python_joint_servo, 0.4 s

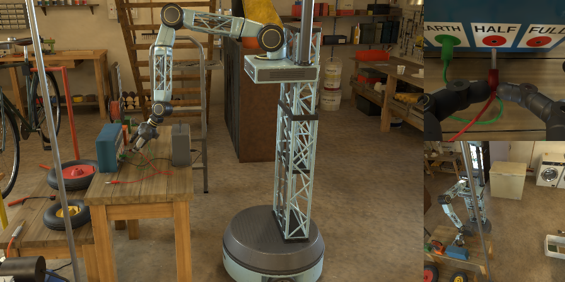R joints 7 73 17 104 24 -38 60, 784 69 50, 60 -4 -80, -5 -100 2, 6, tips 0 -17 158, 30 95 176, 0 13 161, -30 102 173. Torso joints 787. Base. Camera 487 2017 833, -6 -93 -36, -100 7 -2
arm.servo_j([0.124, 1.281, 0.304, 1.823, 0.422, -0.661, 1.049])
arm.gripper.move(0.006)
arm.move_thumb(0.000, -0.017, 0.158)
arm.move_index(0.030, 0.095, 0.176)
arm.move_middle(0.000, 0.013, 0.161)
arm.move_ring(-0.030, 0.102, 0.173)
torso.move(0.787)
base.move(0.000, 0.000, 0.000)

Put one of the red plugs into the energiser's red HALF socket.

arm.servo_j([0.121, 1.283, 0.303, 1.817, 0.425, -0.657, 1.046])
arm.gripper.move(0.000)
arm.move_thumb(0.000, -0.008, 0.152)
arm.move_middle(0.000, -0.002, 0.152)
arm.move_ring(-0.030, 0.102, 0.174)
base.move(0.000, 0.000, 0.001)
